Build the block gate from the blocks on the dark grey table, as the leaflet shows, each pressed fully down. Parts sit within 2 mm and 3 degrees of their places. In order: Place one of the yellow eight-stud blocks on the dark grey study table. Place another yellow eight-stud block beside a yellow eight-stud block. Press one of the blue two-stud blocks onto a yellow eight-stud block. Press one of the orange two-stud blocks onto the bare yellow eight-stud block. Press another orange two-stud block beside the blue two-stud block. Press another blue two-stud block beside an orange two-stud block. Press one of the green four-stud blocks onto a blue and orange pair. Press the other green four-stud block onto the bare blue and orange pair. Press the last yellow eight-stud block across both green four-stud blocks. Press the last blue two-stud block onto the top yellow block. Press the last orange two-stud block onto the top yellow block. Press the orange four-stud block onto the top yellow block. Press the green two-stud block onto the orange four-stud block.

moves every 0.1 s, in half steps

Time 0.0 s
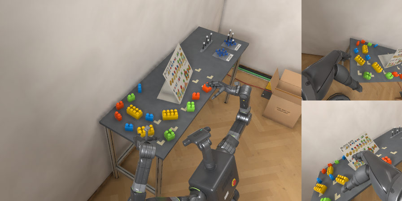C546 R600817572412546489481488597096t515488623i521606624m504606625r487607622l472604602e668873561 L496807471549558565587470462096t515512623i521394624m504394625r487393622l472396602e483837387

R501498498 L502498497
R502494497 L502494497
R503486495e503490499 L503486495e500494504
R504476493502500501500e505482496 L504478493502500501500e501486505
R507468492e507474495 L506468494e503478502
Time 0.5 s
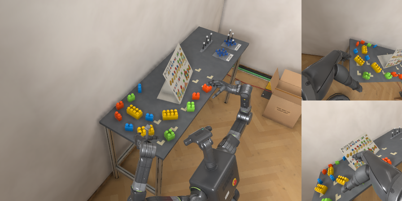C546 R601813571412546489481487597096t515488623i521606624m504606625r487607622l472604602e669871561 L497803471548558566587470462096t515512623i521394624m504394625r487393622l472396602e484835388

R504464493e508468493 L506464494e506470501
R503454495502500501500e512458491 L503454495e510460499
R502452497e513454489 L502452497e512456500
R501446498e516446488 L501446498502500501500e513450501
R499438497e520436486 L499440497e516446505
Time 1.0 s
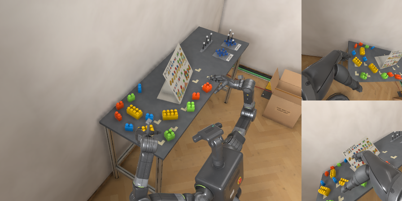C546 R601801571412545489481487597096t515488623i521606624m504606625r487607622l472604602e672859558 L498790470548557566588471461096t515512623i521394624m504394625r487393622l472396602e486824388

R499450497e515450490 L500452496e512456503
R499458497e512460491 L499460497e512460500
R501462498e509464492 L499464497e511462497
R502458497e512460491 L500458496e511460497
R500456496e512456491 L502456497e513456498
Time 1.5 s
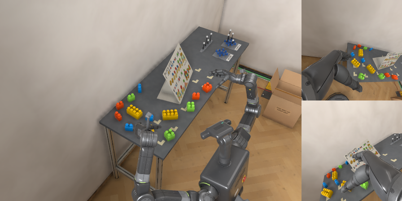C546 R601790571412545489481487597096t515488623i521606624m504606625r487607622l472604602e676847555 L498780470548557566587471461096t515512623i521394624m504394625r487393622l472396602e490813388

R500460496e509460492 L501460498e510460499
R499458497e511458493 L498462499e510460499
R498456499e511456493 L499458497e510458499
R499456497e512454491 L498456496e512456500
R499456497e512454491 L499456497e511458502
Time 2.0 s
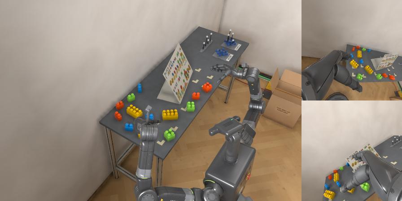C546 R601779571412545489481487597096t515488623i521606624m504606625r487607622l472604602e678835553 L498768470548557566588471461096t515512623i521394624m504394625r487393622l472396602e493802387

R498458499e511456493 L499460497e509460501
R498458499e508458493 L498462499e509460501
R498460499e508458493 L497462498e509460501
R499460497e511458493 L498460499e508460502
R498456499e511454493 L498458499500500500500e508458502
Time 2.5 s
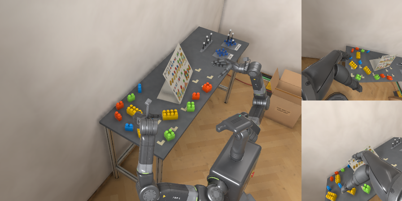C546 R601768571412545489481487597096t515488623i521606624m504606625r487607622l472604602e681823551 L498758470548557566588471461096t515512623i521394624m504394625r487393622l472396602e495792387

R498454499e508450493 L498456499e508456502
R498454499e508450493 L497456498e508456502
R497460498498500499500e507456495 L497460498e506460501
R497456498e507452495 L497458498498500499500e507458504
R497454498e507452495 L497458498e507458504
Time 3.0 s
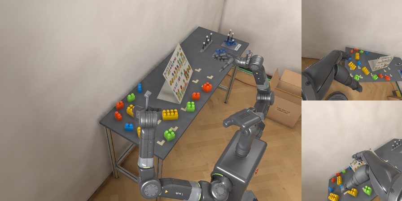C546 R601757571412546488481487597096t515488623i521606624m504606625r487607622l472604602e684810549 L497747471549558566587470461096t515512623i521394624m504394625r487393622l472396602e497781388

R498460499e505460496 L498464499e505464503
R498464499e504464498 L498466499e503468502
R497462498e505460496 L497462498e502466504
R497456498e506454497 L497456498e503460506
R497456498e504456498 L497458498e501462505
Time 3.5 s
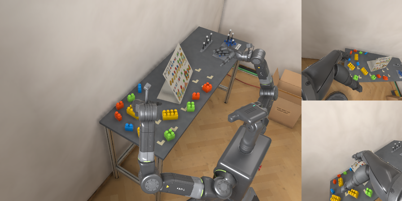C546 R600747572412546488481487597096t515488623i521606624m504606625r487607622l472604602e685799548 L497737471549558565587470462096t515512623i521394624m504394625r487393622l472396602e498771389

R498458499e500460500 L497462498e501464505
R498464499e500464500 L498464499e501468505
R498468499e497470501 L498470499e499472506
R498476496e494480503 L498478499e497480505
R498484496e494488503 L497484498e497488505
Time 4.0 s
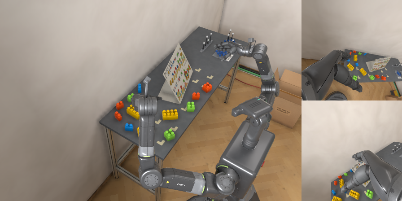C546 R600739572412546489481487597096t515488623i521606624m504606625r487607622l472604602e685790548 L497729471548558565587470462096t515512623i521394624m504394625r487393622l472396602e498763390

Re497494501 L498494496e499498506
hold
hold
hold
hold
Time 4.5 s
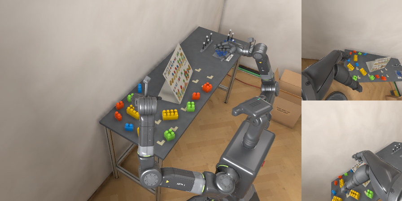C546 R600739572412546489481487597096t515488623i521606624m504606625r487607622l472604602e684790548 L496729471548558565587470462096t515512623i521394624m504394625r487393622l472396602e498763391

E500502
R499496497 E502518
E506547
L499498497 E510582
E513611
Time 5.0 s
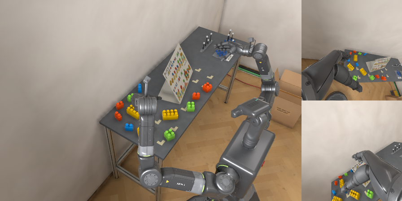C546 R600739572412546489481487597096t515488623i521606624m504606625r487607622l472604602e684790548 L496729471548558565587470462096t515512623i521394624m504394625r487393622l472396602e498763391

E515626
E515625
E513607
E508574
hold
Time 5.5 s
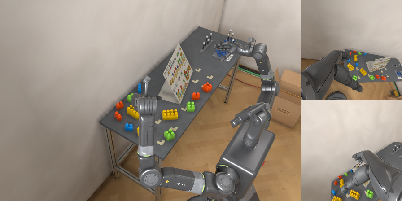C546 R600739572412545489481487597096t515488623i521606624m504606625r487607622l472604602e684790548 L496729471548558565587470462096t515512623i521394624m504394625r487393622l472396602e498763391

hold
hold
hold
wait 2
R497500498498500499500
R485514497487498498500t500506501i500494501m500494500r500494500l500496502
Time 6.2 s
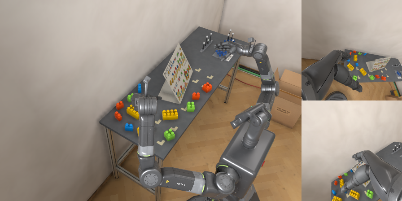C546 R600739572412546488481488597096t515488623i521606624m504606625r487607622l472604602e685790548 L496729471548558565587470462096t515512623i521394624m504394625r487393622l472396602e498763391

R469534495473496496500t500511501i500489501m500488500r500488500l500491504
R450558494455496495500t500508502i500495501m500496500r500494500l500495502
R440576494441496493500t500522502i500489501m500493500r500494500l500496502
R440586492434498493500t500502500i500498500m500497500
R445586491431502493500t500512501i500493501m500495500
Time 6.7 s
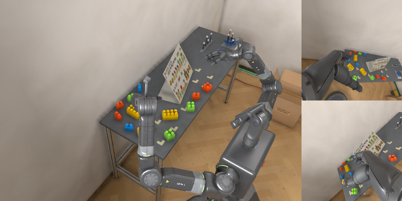C546 R588755571414539467478530593071t515507626i521592626m504595625r488596622l472597606e686787547 L496729471548558565587470462096t515512623i521394624m504394625r487393622l472396602e498763391

R454582489431506493500t500491498i500503499m500499500
R461578489433510491500t500505500i500497500m500497500
R466574489433512491500t501517499i500490500m500494500
R469570488433514491500t500495499i500502499m500501500e506468492
R473568486435518491500e502474497
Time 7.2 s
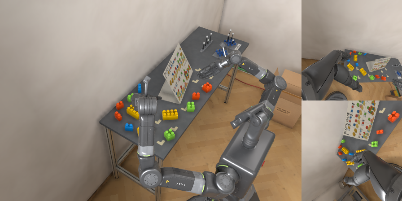C546 R577775568412518456487580558059t516514626i521586626m504590625r488595622l472596606e688780546 L496729471548558565587470462096t515512623i521394624m504394625r487393622l472396602e498762391

R476566488435520491500i500508499m500504500
R480558491437522492500
R481558492435522491500
R483554490436524489500
R484552491439526489500
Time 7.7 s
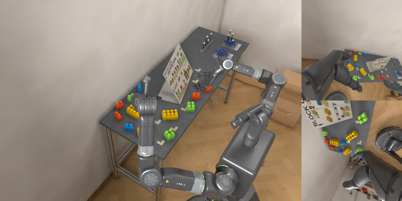C546 R571791567405501470500600503080t515499624i521594625m504594625r488595622l472596606e687774546 L496729471548558565587470462096t515512623i521394624m504394625r487393622l472396602e498763391

R486548492439526489500
R489546495438528490500
R489544495438528490500
R489542495441528490500
R490538497441530490500
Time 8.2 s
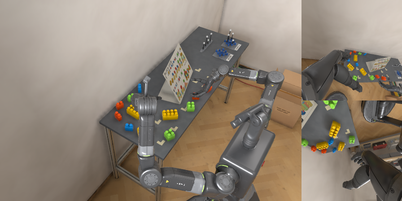C546 R567804567400498496501586449080t515499624i521594625m504594625r488595622l472596606e685773547 L496729471548558565587470462096t515512623i521394624m504394625r487393622l472396602e498762391

R491538499439532489500
R491536499439532489500
R491534499441530490500
R492532501441532490500
R490530503443532491500
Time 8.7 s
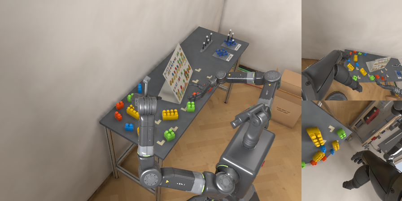C546 R565814569403512523485546413080t515499624i521594625m504594625r488595622l472596606e682773549 L496729471548558565587470462096t515512623i521394624m504394625r487393622l472396602e498762391

R490528503441532493500
R492526504440532492500
R492526504440534492500
R492524504441534493500
R492524504441534493500
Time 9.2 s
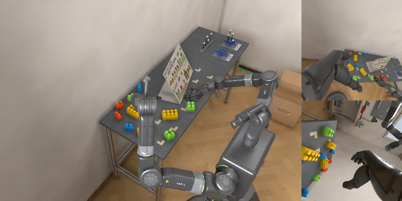C546 R563823571415535539458497409080t515499624i521594625m504594625r488595622l472596606e680775550 L496729471548558565587470462096t515512623i521394624m504394625r487393622l472396602e498762391

R494522505440532494500
R492522504440534494500
R493522507442534496500
R494520505442534496500
R494518505442534496500
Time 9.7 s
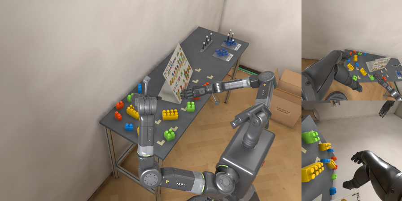C546 R561831574428559537433456441080t515499624i521594625m504594625r488595622l472596606e677777552 L496729471548558565587470462096t515512623i521394624m504394625r487393622l472396602e498762391

R492518504441534497500e492506504
R492518504442536498500e487500505
R494516505442536498500e487496505
R495516504442536498500e481492506
R493514503441536500500e475484507
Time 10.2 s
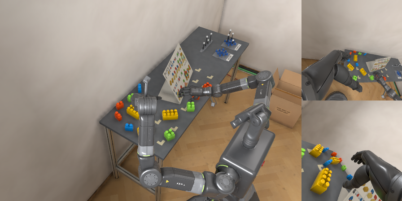C546 R560836575438576521422438495080t515499624i521594625m504594625r488595622l472596606e674777553 L496729471548558565587470462096t515512623i521394624m504394625r487393622l472396602e498762391

R494516501441536500500e468472507
R496514502443538501500e467468506
R496514502444538500500
R497514500442538498500
R498514496441538500500
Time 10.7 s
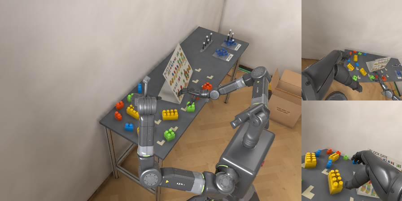C546 R558841575440580499431449551080t515499624i521594625m504594625r488595622l472596606e666770555 L496729471549558565587470462096t515512623i521394624m504394625r487393622l472396602e498762391

R499514494443540501500
R500512490444540500500e454458499
R501512488444540500500e439444496
R502510487447540499500e435440491
R502508487457532499500e444452490
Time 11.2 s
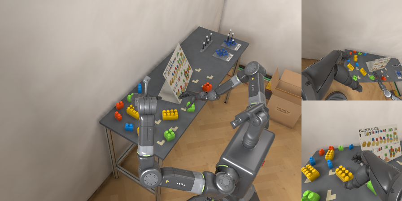C546 R558845572435573481458486590080t515499624i521594625m504594625r488595622l472596606e654759555 L496729471549558565587470462096t515512623i521394624m504394625r487393622l472396602e498762391

R504504488468524497500e458464490
R503500492482512497500e477478494
hold
R501500498500500500500
R501498498
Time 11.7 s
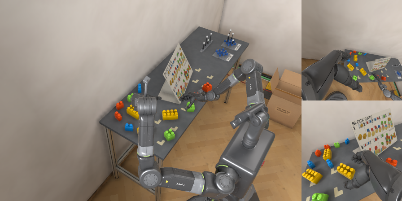C546 R558846571433570477468501595080t515499624i521594625m504594625r488595622l472596606e648754554 L496729471549558565587470462096t515512623i521394624m504394625r487393622l472396602e498762391

hold
R501494498
R504492498499498502500
R507486500498496503500
R512480501497494505500e533504499
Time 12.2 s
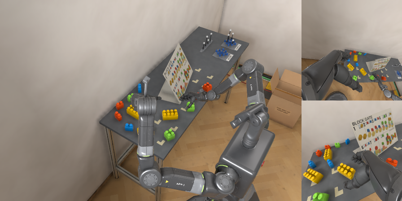C546 R559845571432569475467501594080t515499624i521594625m504594625r488595622l472596606e651755554 L496729471549558565587470462096t515512623i521394624m504394625r487393622l472396602e498762391

R514476500495492507500e541506497
R517472500494490508500e554512497
R523472499493490507500e565520495
R527474497491488506500e571528494
R532482493491486506500e575536492
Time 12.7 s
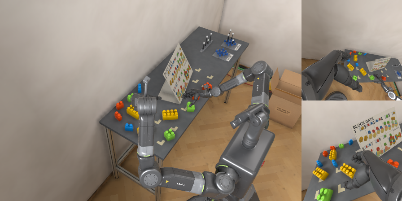C546 R564838571431563465459504591080t515499624i521594625m504594625r488595622l472596606e665758552 L496729471549558565587470462096t515512623i521394624m504394625r487393622l472396602e498763391

R535486493492486504500
R536498491493486500500
R533506489493486495500e574576486
R528516488495488494500e562584485
R523526489497492490500e548594485
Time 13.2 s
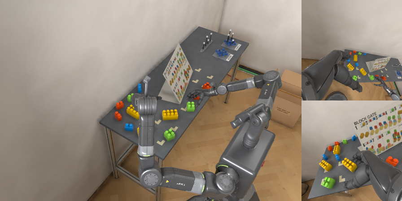C546 R573839568436561453448511585080t515499624i521594625m504594625r488595622l472596606e684776548 L496729471549558565587470462096t515512623i521394624m504394625r487393622l472396602e498762391

R513534489498494489500e532604486
R500540493502498487500e514608488
R490542497503500485500e495610489
R476538500506504485500e477610491
R463534503509508484500e461604492
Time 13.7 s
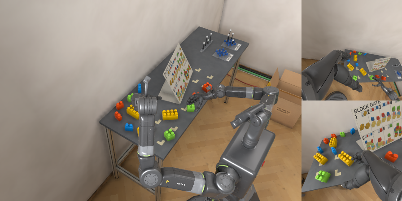C546 R572850567445569453449517584080t515499624i521594625m504594625r488595622l472596606e686804545 L496729471548558565587470462096t515512623i521394624m504394625r487393622l472396602e498762391

R453526508510514485500e446598493
R444514510512518486500e433588494
R437502509514520488500e422578496
R436488511514520490500e419564497
R435478508513522495500e415554496
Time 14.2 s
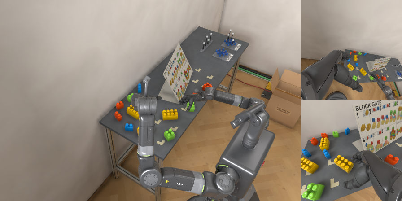C546 R557854571447579468464513592080t515499624i521594625m504594625r488595622l472596606e668826544 L496729471548558565587470462096t515512623i521394624m504394625r487393622l472396602e498763391

R439468506514524498500e417542495
R445462505513524499500e420530495
R450458504512522501500e426522494
R458460500510520503500
R467462499509516504500
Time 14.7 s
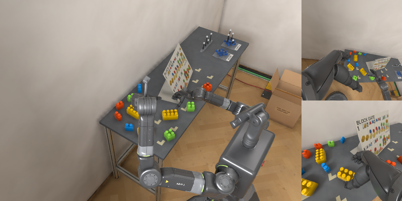C546 R543845574444582488484504599080t515499624i521594625m504594625r488595622l472596606e648834544 L496729471549558565587470462096t515512623i521394624m504394625r487393622l472396602e498762391

R474468499507512505500
R482476497503508502500
R492486497502506501500
hold
hold
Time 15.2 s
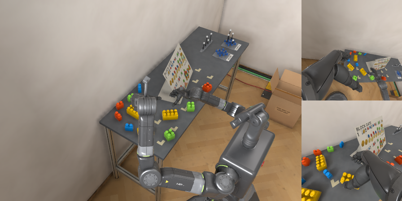C546 R539840574441581495492500600080t515499624i521594625m504594625r488595622l472596606e641834543 L496729471549558565587470462096t515512623i521394624m504394625r487393622l472396602e498762391

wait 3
R501496498
hold
R504496498
hold
hold
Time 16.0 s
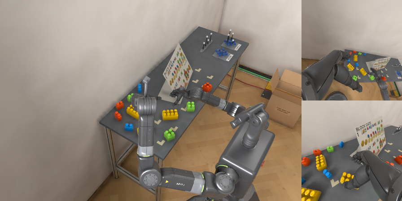C546 R539840574441581495491500600080t515499624i521594625m504594625r488595622l472596606e641834543 L496729471549558565587470462096t515512623i521394624m504394625r487393622l472396602e498762391

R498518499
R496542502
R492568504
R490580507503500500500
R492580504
